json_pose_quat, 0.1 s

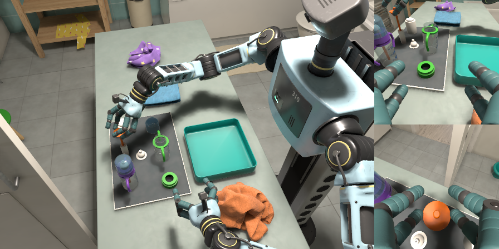R 658 -135 165, 67 32 -67, 43 -90 0, 30, tips 19 -23 131, 19 23 131, -19 26 132, -19 -26 132. L 453 145 151, 13 -92 -37, -99 -14 0, 80, tips 19 48 131, 19 -48 131, -19 -48 131, -19 48 131. Base. Camera 542 536 937, -13 -63 -76, -98 22 -2
{"right": {"position": [0.658, -0.135, 0.165], "rotation": [0.089, -0.891, -0.203, -0.396], "gripper": 0.030, "thumb": [0.019, -0.023, 0.131], "index": [0.019, 0.023, 0.131], "middle": [-0.019, 0.026, 0.132], "ring": [-0.019, -0.026, 0.132]}, "left": {"position": [0.453, 0.145, 0.151], "rotation": [0.365, 0.626, -0.543, 0.424], "gripper": 0.080, "thumb": [0.019, 0.048, 0.131], "index": [0.019, -0.048, 0.131], "middle": [-0.019, -0.048, 0.131], "ring": [-0.019, 0.048, 0.131]}, "base": [0.000, 0.000, 0.000]}

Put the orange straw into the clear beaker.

{"right": {"position": [0.652, -0.134, 0.204], "rotation": [0.090, -0.891, -0.205, -0.396], "thumb": [0.019, -0.024, 0.131], "middle": [-0.019, 0.021, 0.131], "ring": [-0.019, -0.020, 0.131]}, "left": {"position": [0.452, 0.145, 0.151], "thumb": [0.019, 0.049, 0.131], "index": [0.019, -0.049, 0.132], "middle": [-0.019, -0.049, 0.132], "ring": [-0.019, 0.049, 0.132]}}
